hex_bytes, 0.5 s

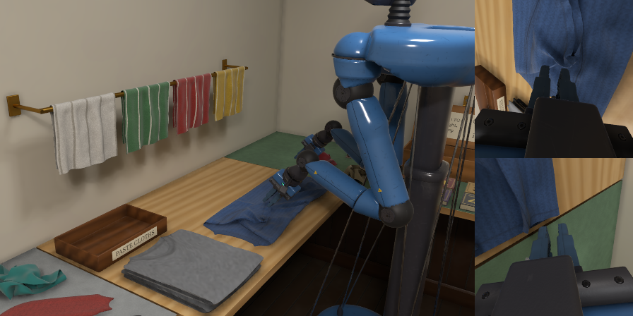R 297 677 1940, -57 74 36, -63 -67 39, 14. L 126 668 1447, -51 80 32, 67 60 -43, 14. Base. Camera 769, 1 33 94, 100 -2 0

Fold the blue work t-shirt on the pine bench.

7FE8297D9800800800DA38007DE7D4800800800D8E800800800
